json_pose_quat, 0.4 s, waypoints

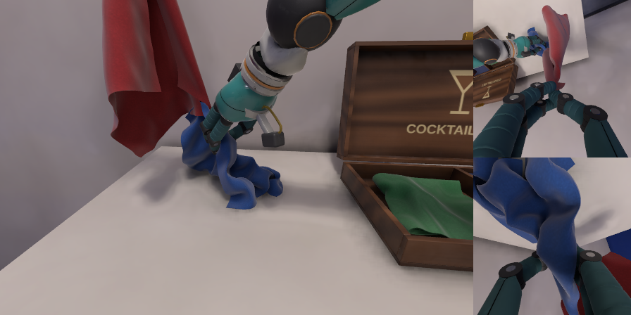R 577 76 90, 50 45 -74, -67 74 0, 0, tips 0 -3 146, 12 3 147, -12 4 147. L 507 168 435, 42 -20 -89, 43 90 0, 0, tips 0 4 144, 12 -2 148, -12 3 144. Base. Head 6 22. Camera 201 9 214, 92 9 -37, 10 -99 0
{"right": {"position": [0.577, 0.076, 0.090], "rotation": [0.337, -0.338, 0.869, 0.128], "gripper": 0.000, "thumb": [0.000, -0.003, 0.146], "index": [0.012, 0.003, 0.147], "middle": [-0.012, 0.004, 0.147]}, "left": {"position": [0.507, 0.168, 0.435], "rotation": [0.231, 0.215, 0.947, -0.052], "gripper": 0.000, "thumb": [0.000, 0.004, 0.144], "index": [0.012, -0.002, 0.148], "middle": [-0.012, 0.003, 0.144]}, "base": [0.000, 0.000, 0.000], "head": [0.101, 0.381]}

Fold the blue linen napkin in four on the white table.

{"right": {"position": [0.577, 0.074, 0.085], "rotation": [0.333, -0.336, 0.872, 0.127], "thumb": [0.000, 0.021, 0.130], "index": [0.012, -0.019, 0.136], "middle": [-0.012, -0.016, 0.136]}, "left": {"position": [0.506, 0.168, 0.439], "rotation": [0.232, 0.215, 0.947, -0.052], "thumb": [0.000, -0.017, 0.131], "index": [0.012, 0.018, 0.136], "middle": [-0.012, 0.016, 0.136]}}
